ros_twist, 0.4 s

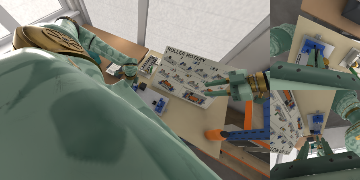R 446 -3 288, -33 57 -75, -87 -50 0, 41. L 263 326 83, 0 0 -100, 88 48 0, 4. Base. Head 50 62. Camera 66 49 663, 30 36 -88, 77 -64 0

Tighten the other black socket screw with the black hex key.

right_twist: {linear: {x: 0.000, y: 0.000, z: 0.000}, angular: {x: 0.00, y: 0.00, z: 0.00}}
right_gripper: {position: 0.041}
left_twist: {linear: {x: 0.002, y: -0.001, z: 0.002}, angular: {x: -0.02, y: 0.01, z: -2.13}}
left_gripper: {position: 0.000}
cmd_vel: {linear: {x: 0.000, y: 0.000}, angular: {z: 0.000}}
head: {pan: 0.00, tilt: 0.00}
